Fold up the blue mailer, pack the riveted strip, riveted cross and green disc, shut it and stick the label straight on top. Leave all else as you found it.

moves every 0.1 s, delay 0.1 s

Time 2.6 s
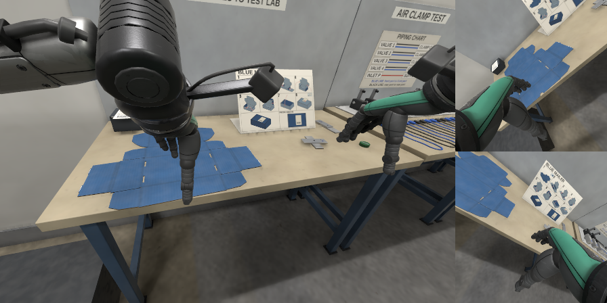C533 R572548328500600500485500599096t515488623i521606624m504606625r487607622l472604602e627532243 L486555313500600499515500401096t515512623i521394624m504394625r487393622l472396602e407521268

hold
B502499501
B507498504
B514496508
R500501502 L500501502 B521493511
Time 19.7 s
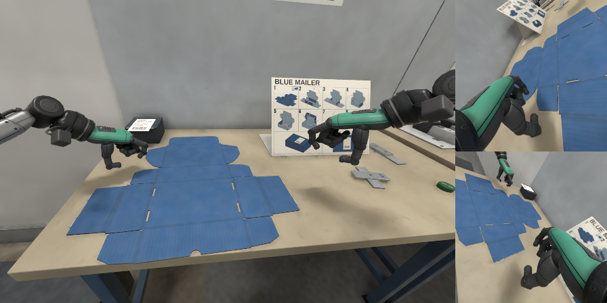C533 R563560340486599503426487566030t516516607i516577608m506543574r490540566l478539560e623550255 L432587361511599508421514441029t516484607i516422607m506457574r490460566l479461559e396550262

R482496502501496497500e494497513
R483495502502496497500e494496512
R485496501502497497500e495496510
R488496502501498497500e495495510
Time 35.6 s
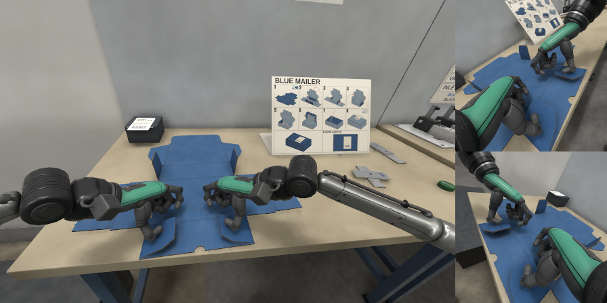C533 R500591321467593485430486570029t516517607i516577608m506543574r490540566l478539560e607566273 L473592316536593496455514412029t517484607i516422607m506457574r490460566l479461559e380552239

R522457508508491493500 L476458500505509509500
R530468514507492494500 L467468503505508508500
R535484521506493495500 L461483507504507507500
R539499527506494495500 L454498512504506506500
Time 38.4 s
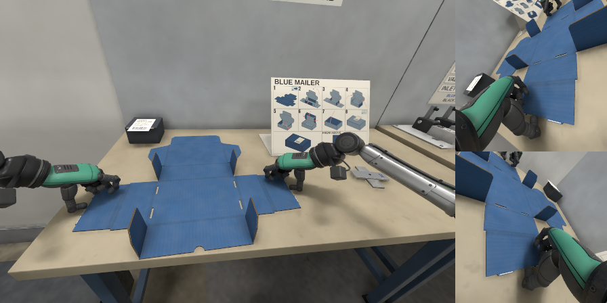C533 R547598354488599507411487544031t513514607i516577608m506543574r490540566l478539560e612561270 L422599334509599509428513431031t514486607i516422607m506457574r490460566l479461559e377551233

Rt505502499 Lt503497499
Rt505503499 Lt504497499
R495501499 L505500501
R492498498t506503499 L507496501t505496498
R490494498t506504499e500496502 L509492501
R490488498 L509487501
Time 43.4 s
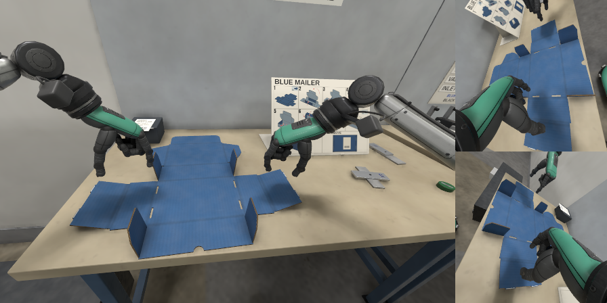C533 R537568336498600501403498522029t515515624i515576626m506543574r490540566l478539560e611553274 L450568332487598485421481442057t515502624i515404625m506456574r490460566l479461559e390537257

R478490478499490498500t500509500i500495500 L548507500495506505500
R479494477499489499500t500502500i500495499r500500499l500500499 L548512499495506504500e530497524
R479497476500488500500t501513497i502483496m500500498r500500498l501500498 L546515498496505504500e530498522
R480501475500487500500t500503500i500499500m500500501r499500500l501500500 L540518498497505503500e526501518
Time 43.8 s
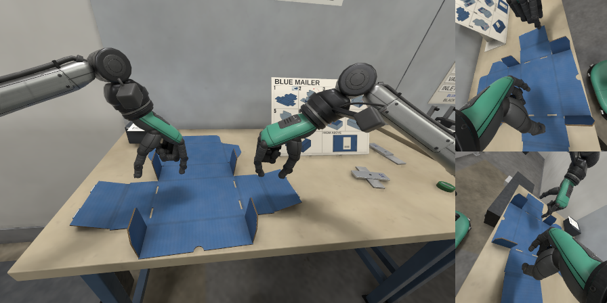C533 R528565328500600500400500507017t515523624i515568625m506543574r490540566l478539560e607553278 L469571331479595478418470450056t515502624i515404625m506457574r490460566l479461559e403535268

R481505474500487500500t501509498i501494498m501500500r500500499l501500500 L531522498497504502500
R482509475499488500500t500497501i499508502m500500502r500500501l500500501 L520525499498502502500
R485512478499489500500i499505501 L511527500499501501500
R490520486500493500500 L505530500
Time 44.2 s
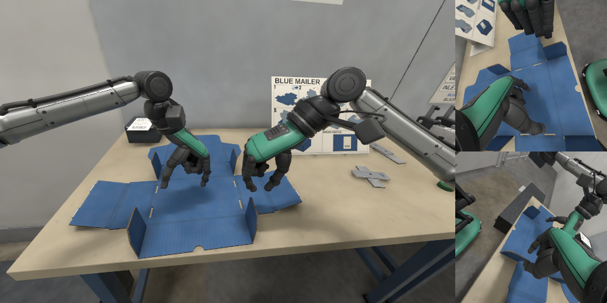C533 R520567317500600500401500490009t516530623i516563625m506543574r490540566l479539559e605554279 L480579331474593476418465455056t515502624i515404625m506457574r490460566l479461559e412537274

R496526493500497500500 L501530499
R499525498e505505493 L500523500
R500521499 L500516500
R500518500 L500512500
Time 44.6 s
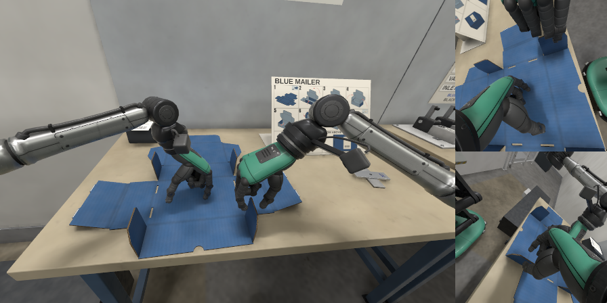C533 R518577315500600500401500486013t515527624i515567625m506543575r490540566l479539560e606558278 L481590331474593476417465456056t515502624i515404625m506457574r490460566l479461559e412542275

R501517500 L499513499
R500510501
hold
R500501501500499500500 Li501496500
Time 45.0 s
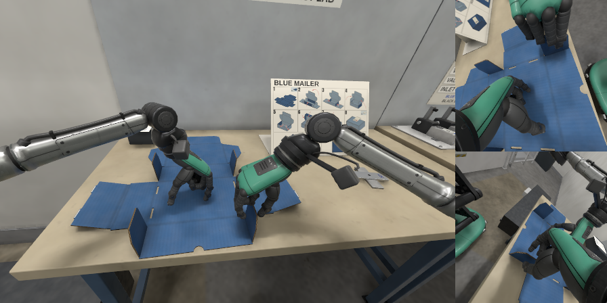C532 R518583316500600500401500486014t515527624i515567625m506543575r490540566l479539560e606559278 L481592332477595478416469455055t515502624i515407626m506457574r490460566l479461559e412544275

R500500501
Li500495499
L498512498i500494499
hold
Li500493499
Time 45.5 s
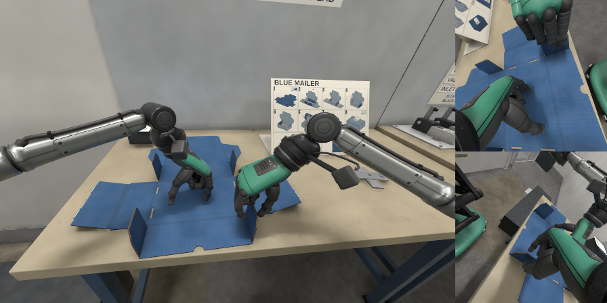C532 R518583315500600501401500485014t515527624i515567625m506543575r490540566l479539560e606559278 L481592332478595478416470455055t515502624i515407626m506457574r490460566l479461559e411544275

R500500502
Li500492499
hold
R500500502 Li500491498
hold
Li500490498
R500501501t500505500i500496500 Li500490498
R500501499
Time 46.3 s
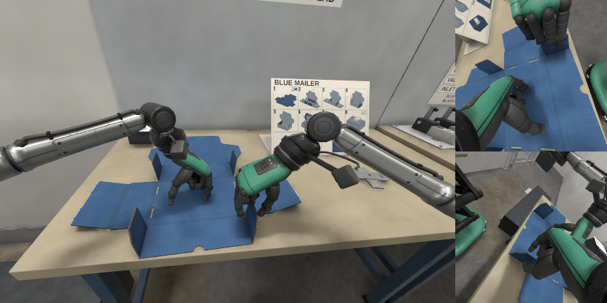C532 R518582316500600501401500485013t515527624i515567625m506543575r490540566l479539560e606559278 L481592332478595478416470455055t515502624i515406626m506457574r490460566l479461559e411544275

Ri500495500 Li500489497
Rt500504500i500495500
R500500501i500495500
Rt499503500i500495500 Li500489497
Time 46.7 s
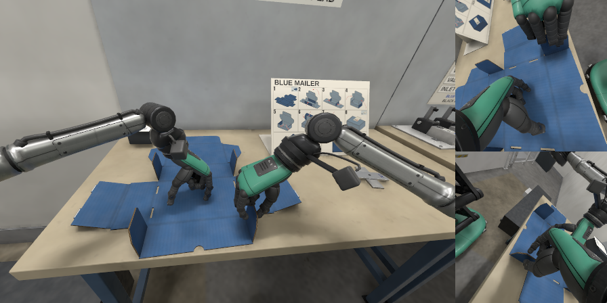C532 R518583315500600501401500485005t515532624i516561626m506543575r490540566l479539560e607559277 L481592332478595478416470455055t515502624i515406626m506457574r490460566l479461559e411544275

Rt500503500i501495500 Li500488497
Rt500504500i501495500
Rt500504500i501495500
Rt500504500i501495500
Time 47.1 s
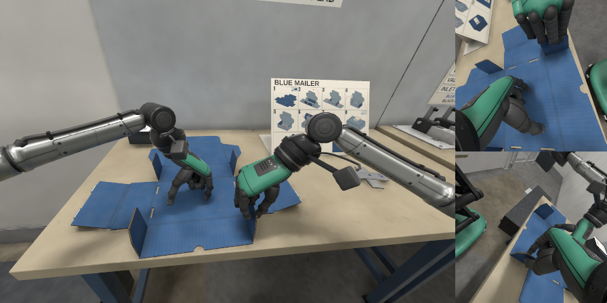C532 R518582315500600501401500485000t515536624i516555626m506543575r490540566l479539560e607559277 L481592332477595478416470455056t515502624i515405625m506457574r490460566l479461559e411544275

Rt500504500 Li499488498
Rt500501500i500497499 Li499487498
Rt501512495i502486494m500500498r500500498l500500498
Rt502523489i504476487m500500497r500500497
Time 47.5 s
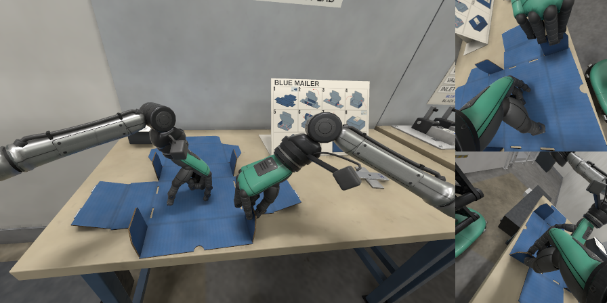C532 R518582315500600501401500485000t515537625i517553626m506543575r490540566l479539560e607559278 L481592332477595478416470455055t515502624i515406626m506457574r490460566l479461559e411544275

Rt504530485i506471484m500500497l501500497 Li500486496
Rm500500497r500500497l501501497 Li500486495
Rm500500497r500500497 Li500486495
Rm500500497r500500497l501500498 Li500486494
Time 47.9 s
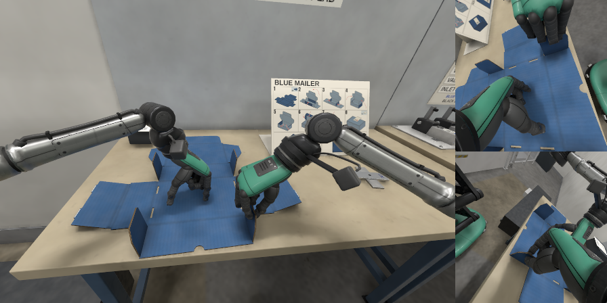C532 R518583315500600501401500485000t515539624i517551625m506543571r490540562l479540556e607559277 L481592332477595478416470455055t515502624i515406627m506457574r490460566l479461559e411544275

Rm500500497r500500497l500500498 Li500484493
R501501502 Li499483492
R502501502m500500497r500501497l500500498
Li500486492
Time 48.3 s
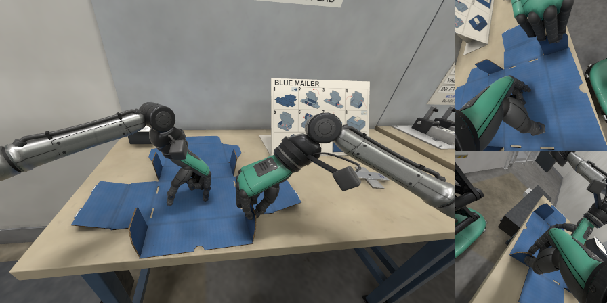C532 R518583315500600501401500485000t515539624i517551625m506543568r491540559l479540554e607559277 L481592332477595478416470455056t515502624i515405626m506457574r490460566l479461559e411544275

R501501502m500500497l500501498 Li500487494
hold
Rm500501498r499501499 Li499488498
Li499489500
R499497509501500500500m500501498l500501499 L500511499i499490500
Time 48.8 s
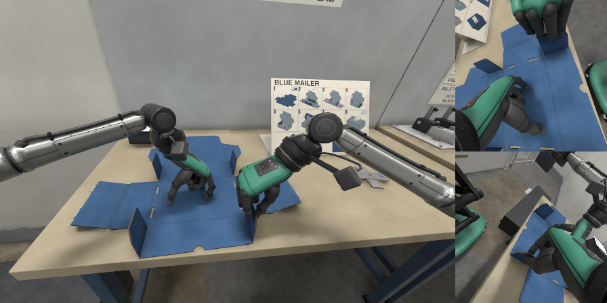C532 R519582315500600501401500485000t515539624i517551625m506544564r490541557l479541552e607559277 L481592331477595478416469455056t515502624i515404621m506457574r490460566l479461559e411544275

R497492517503500500500r500501499 L500515500i499488500
R496491525505500501500 L500517500
R495494530507500501500 Li500486499
R495498533508500501500 L498517499
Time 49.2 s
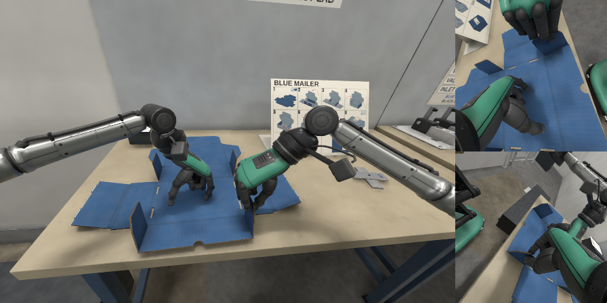C532 R518580320500600504401500485000t516539624i517551625m506545562r490542556l478542551e604559280 L481592332478595479416470455055t515502624i515406624m506457574r490460566l479461559e411545275

R495502533508501501500
R495508531508501502500
R495513529508500502500 Li503489498
R497517525507500501500
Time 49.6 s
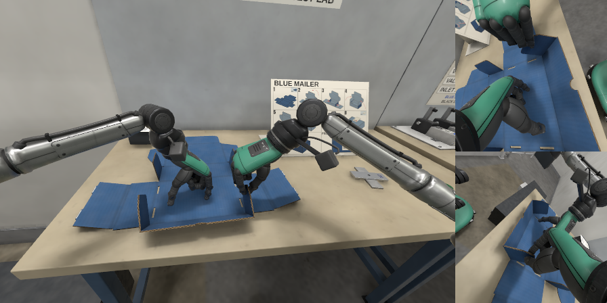C532 R516580331498599514401500485000t516539624i517550625m506545562r490542556l478542551e601560284 L481592332479596479416471454057t515502624i513403625m506457574r490460566l479461559e411545275

R497518520506500501500
R498519516505500500500e501503499 Li504489497
R499518512504500500500
R500515509
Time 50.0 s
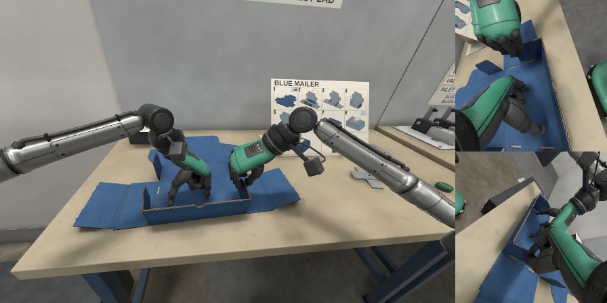C532 R514584339497597522401500485000t515539624i517550625m506545562r490542556l478542551e599562284 L481592332479596480416472454057t515502624i514403626m506457574r490460566l479461559e410545275

hold
Li503490496
hold
hold
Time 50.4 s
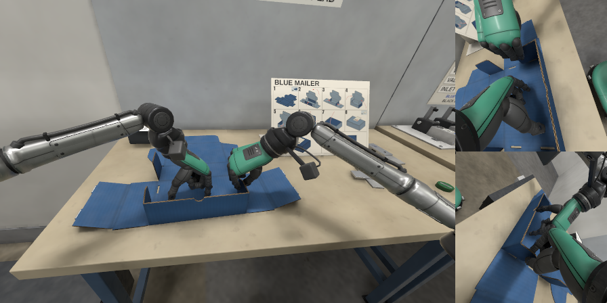C532 R514586340497597524401500485000t514539624i517550625m506545562r490542556l478542551e599562284 L481592332479596480416472454057t515502624i515403626m506457574r490460566l479461559e410545275

R501508503
R501509504
R501510505 Li504491499
R501510504 L500515498
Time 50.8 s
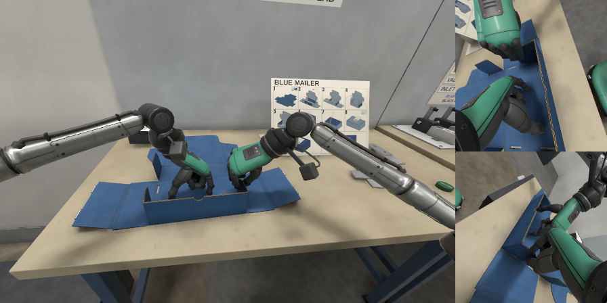C532 R514586341497597524401500485000t514539624i517550625m506545562r490542556l478542551e599562284 L481592332479596479416472454057t515502624i515403624m506457574r490460566l479461559e411545275

L500504498i504492500e507494504
R501509504 L500491497e506488504
L501476497497499504500e505483503
L502464498499494502500i499504501
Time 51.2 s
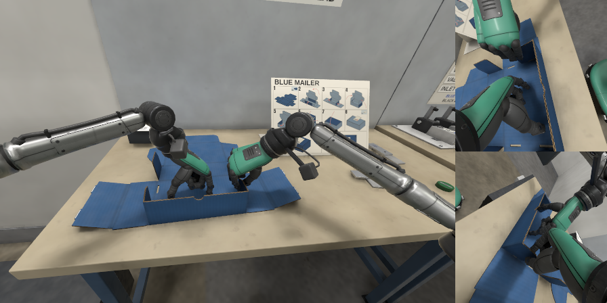C533 R514586341496597524401500485000t515539624i517550625m506545562r490542556l478542551e599562284 L481591331477595477417468454060t515502624i518396624m506457574r490460566l479461559e411543275

L504469493500484500500i497508502
L506482488501474498500i497508502
L507491486502468498500i498505501
L508498487503468497500e486491490
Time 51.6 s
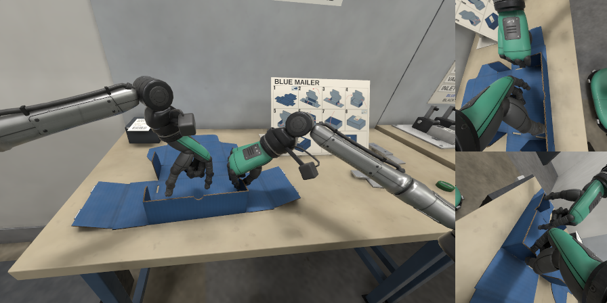C533 R514586341496597524401500485000t514539623i517550625m506545562r490542556l478542551e598562284 L482579328481595474428469438057t515502624i516402625m506457574r490460566l479461559e409537273

L506511490503475497500
L504524493502484497500
L502533497502493498500
L500534500
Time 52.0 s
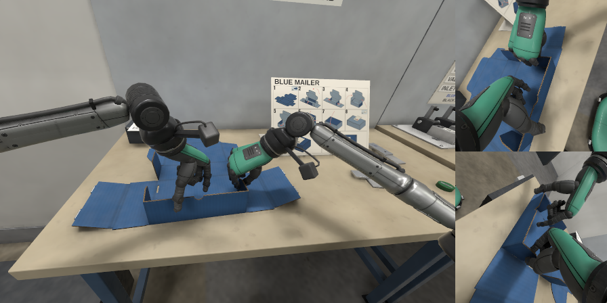C533 R514587341496597524401500485000t514539624i517550625m506545562r490542556l478542551e598562284 L485582323495596473453474416056t515502624i515404626m506457574r490460566l479461559e404536270

L500529501
L500523501500500500500
L500514501
hold
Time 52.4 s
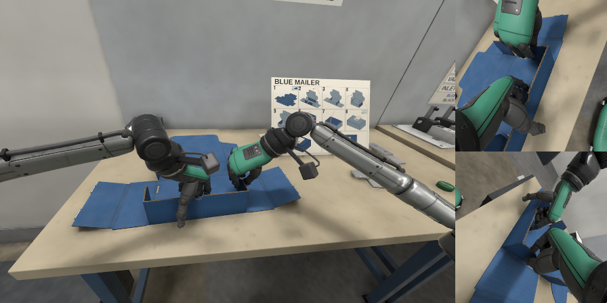C533 R514587341496597524401500485000t514539624i517550625m506545562r490542556l478542551e599562284 L486592323496597476454477414056t515502624i515406626m506457574r490460566l479461559e403541269

hold
Li500497499
hold
L498511501497503502500
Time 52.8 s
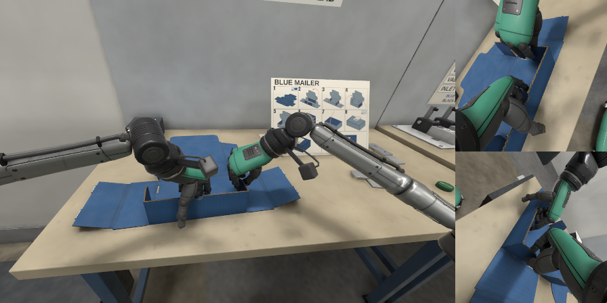C532 R514587341496597525401500485000t514539623i517550625m506545562r490542556l478542551e598562284 L486593323498597478454479414055t515502624i515406625m506457574r490460566l479461559e402542269

L497514502497508502500i500496500
L495515503496512502500e502503502
L495515503496514502500i501494500
L494515503496514503500i501493499
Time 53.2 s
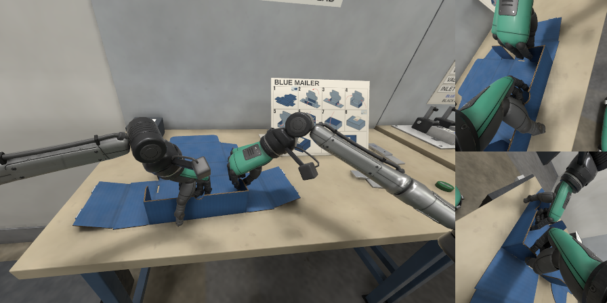C532 R514587342496597525401500485000t514539623i517550625m506545562r490542556l478542551e599562284 L485593325496598479444480420055t515502624i515407626m506457574r490460566l479461559e401542269

L495515502495514503500
R501509502 L496515502495512504500i501492498
Lt499500500i501492498
hold
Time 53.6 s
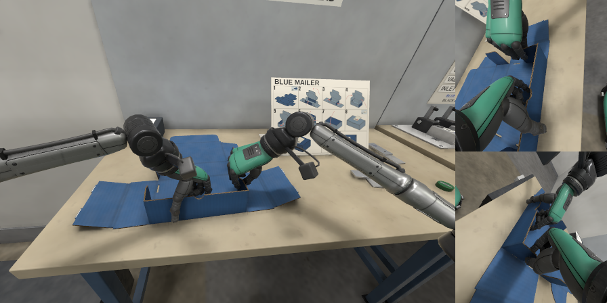C532 R514586341496597525401500485000t514539623i517551625m506545562r490542556l478542551e599562284 L484593325492598481432481430056t518503624i514406625m506457574r490460566l479461559e401543269

Lt496499500i502492499
hold
Rt504522491i504479489r500501500 Lt495499500i503492499
Rt501508497i501492497 Lt495499500i503491499
R501508502t500499500i500501500r500499500 Lt495499500
Rt500499500i500501500r500499500
R500506503t501498500i500502500 Lt495498500i504490498
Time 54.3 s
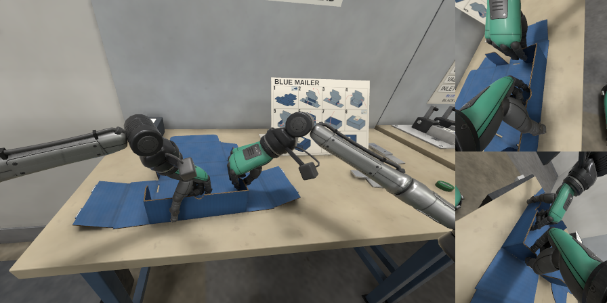C532 R514587341497597525401500485000t513538624i517552625m506545562r490543556l478542551e599562284 L484593325492598481432481430057t516503624i514406626m506457574r490460566l479461559e401543269

R500502503t501498500i500502500
R500499505t501494500i499507500m500500502r500500501l500499501 Lt494498500
R498493520500498500500t501489500i498515499r500498503 Li504489498
R496489537500495500500t501491501i499513500m500499507r500499506l501498505
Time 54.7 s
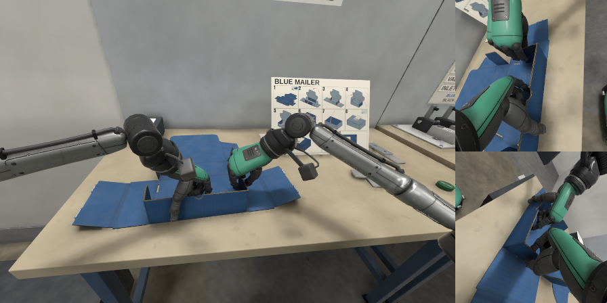C533 R514587341497597524401501485000t514535624i516555625m506545563r490542556l478541551e598562284 L483593325491598481432481429057t516503624i514406625m506457574r490460566l479461559e401543269

R495488545500494500500i499508500m500499504r500499504l501499504 Lt495498500
R495491544500495500500m500499507r500500503l501498504
R495495540500497499500m500500505r500500502l500499504 Li504489498
R495499537m500500505r500500502l500500504
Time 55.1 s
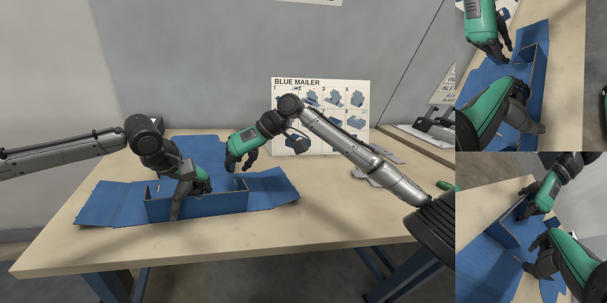C533 R512582356495597524402500479014t515526625i515567625m506543569r490540561l479539555e587559292 L483593325491598481432481429057t515503624i515405625m506457574r490460566l479461559e401542268

R495503535r500500502
R495504532m500500502r500500502 Lt496498500
R497504521r500500502
Rr500500502
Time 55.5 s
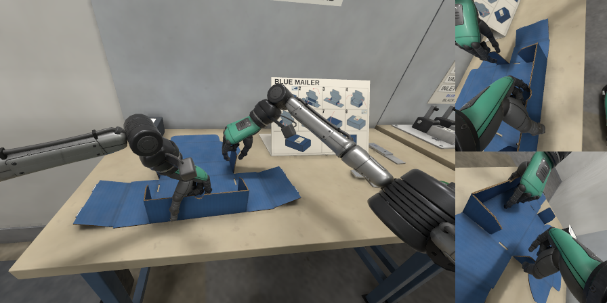C533 R510582369495597523403500477014t515526625i515567625m506543573r490540564l478539559e574555298 L483593325491598481432481429056t515502624i515405626m506457574r490460566l479461559e401542269

Li505488497
hold
R500503503
Rt500506500i500496501
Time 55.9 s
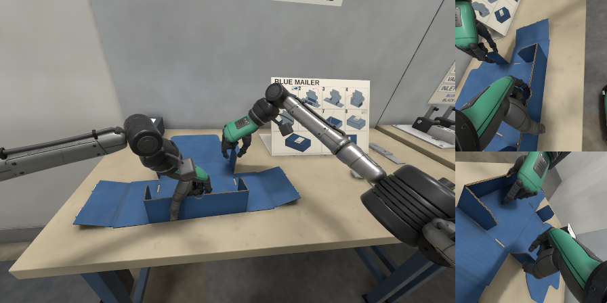C533 R510582371495597524403500477014t515526625i515567625m506543574r490540566l479539559e573555298 L483593325491598481432480429056t515502624i515405625m506457574r490460566l479461559e401542269

R499505503499501500500e502498499
Rt500506500i500495500e502498499 Li504488498
Rt500505500i501492500
Rt500505500
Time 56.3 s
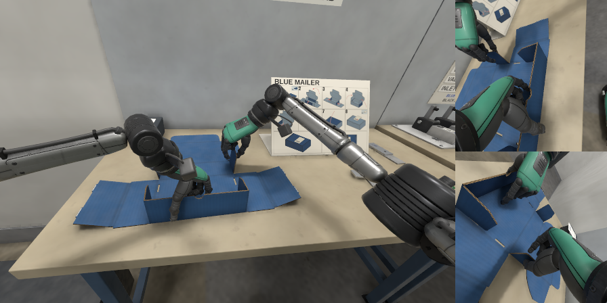C532 R510582371495597524402500478006t515532625i515563626m506543574r490540566l479539559e573554298 L483593325491598481432480429056t515502624i515404625m506457574r490460566l479461559e401542269

Rt500505500i501493500
Rt500505499i501493499
Rt500506499i501493499
Rt500505500
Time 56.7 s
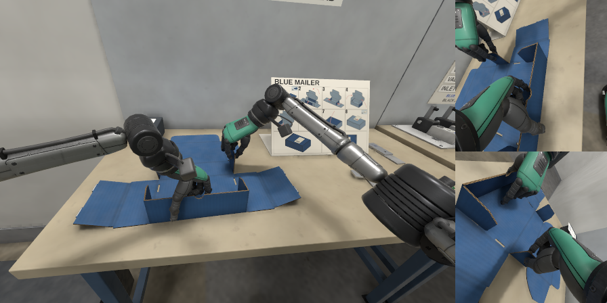C532 R510582371495597524402500478000t515538624i517554626m506543574r490540566l479539559e573554298 L483593325491598481432480429056t515502624i515405626m506457574r490460566l479461559e401542269

Rt500504498i500495498
Rt502516494i503484493m500500498r500500498l500500498
Rt503526487i505474486m500500497r500500497
Rt504529486i506472484m500500497l501500497
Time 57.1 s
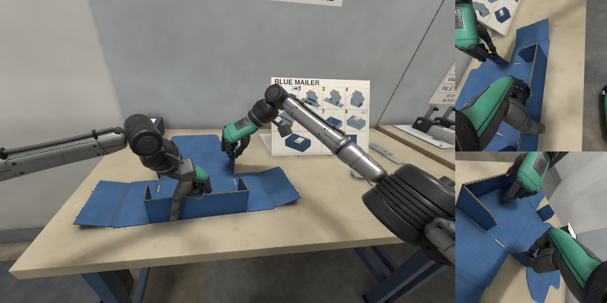C532 R510582371495597524402500478000t515539624i518552625m506543573r490540565l478539559e573554298 L483593325491598481432480429056t515502624i515405626m506457574r490460566l479461559e401542269

Ri504471484m500500497r500500497 Lt496499500i504487497
R501502502m500500497r500500497l501501498
Ri506472485m500500497l501500498 Lt497499500
Rm500500497r500500497l500500498 Lt497499500
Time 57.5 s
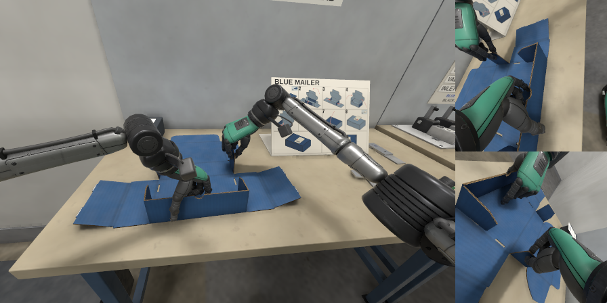C532 R510583371495597524402500478000t515540624i517552625m506543569r490540561l479540556e573554298 L483593325491598481432480429056t515502624i515405626m506457574r490460566l479461559e401542269

hold
Rm500500497r500500497l500500498
R500503503 Li504487497
R500504503i506472484m500500497r499501498l500501498
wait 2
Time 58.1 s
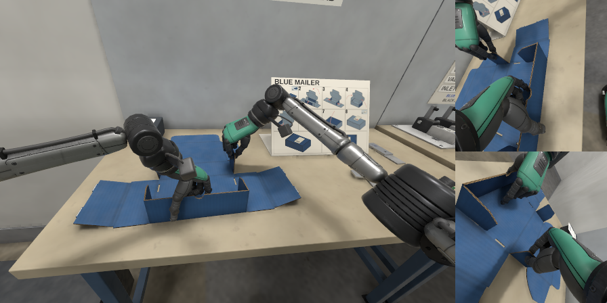C532 R510583371495597524402500478000t515540624i517552625m506543565r490540557l479540552e573554298 L483593325491598481432480429057t515502625i515404625m506457574r490460566l479461559e401542269

R501504498502500500500m500501499r500501499l500501499 L499516500i504487497
R501504492504501500500 L499517500
R502504487506501499500
R502505484506501499500m500501499r500502499
